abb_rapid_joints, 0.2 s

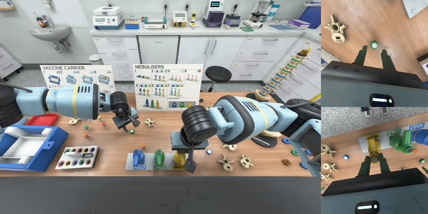R joints 95 32 -87 133 75 -95 99, 310 -91 147, 0 2 -100, -3 100 2, 25. L joints 109 35 -113 103 -99 66 -72, 464 169 56, 0 0 -100, -62 78 0, 41. Torso joints 444. Base. Head 0 50. Camera 169 0 591, 64 0 -77, 0 -100 0
T_ROB_R: MoveAbsJ [95.0,31.8,-86.7,133.3,75.2,-94.7,99.0], vmax, fine, tool0;
T_ROB_R: g_MoveTo 25.5;
T_ROB_L: MoveAbsJ [109.3,35.1,-113.3,102.6,-98.5,66.3,-71.8], vmax, fine, tool0;
T_ROB_L: g_MoveTo 41.4;
Set_torso [443.5];
Set_base [0.0,0.0,0.0];
Set_head [0.0,50.3];

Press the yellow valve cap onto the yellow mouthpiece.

T_ROB_R: MoveAbsJ [94.0,31.9,-87.5,132.9,73.6,-94.1,98.5], vmax, fine, tool0;
T_ROB_R: g_MoveTo 14.3;
T_ROB_L: MoveAbsJ [109.3,35.1,-113.3,102.5,-98.5,66.3,-71.9], vmax, fine, tool0;
